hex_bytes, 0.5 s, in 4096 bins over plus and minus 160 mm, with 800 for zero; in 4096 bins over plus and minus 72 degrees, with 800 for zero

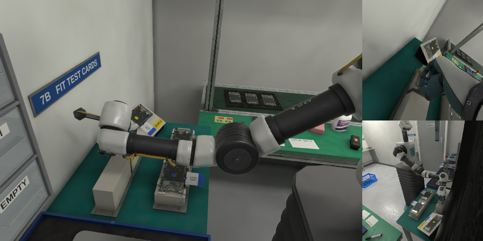R -190 498 658, -14 99 8, 5 -7 100, 0, tips 18 35 106, 19 54 108, 7 44 70, -10 41 62, -21 40 56. Base. Camera 594, 2 51 86, 100 -4 0

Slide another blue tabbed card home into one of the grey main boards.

53C9FC72186185A4FEFF4800800800800800800800800800800800800800800800800800800
